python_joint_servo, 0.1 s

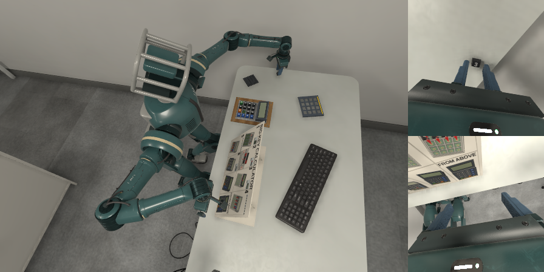R joints 25 113 -14 133 -66 85 -146, 277 -365 186, 0 0 -100, 0 -100 0, 110. L joints 77 65 -81 60 87 -85 14, 493 548 33, 0 0 -100, -32 95 0, 32. Torso joints 263. Base. Camera 423 -514 1134, -22 41 -88, 96 26 -12
right.servo_j([0.445, 1.969, -0.249, 2.317, -1.157, 1.487, -2.550])
right.gripper.move(0.110)
left.servo_j([1.347, 1.130, -1.411, 1.042, 1.512, -1.486, 0.238])
left.gripper.move(0.032)
torso.move(0.263)
base.move(0.000, 0.000, 0.000)

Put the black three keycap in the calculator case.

left.servo_j([1.327, 1.127, -1.412, 1.039, 1.514, -1.466, 0.237])
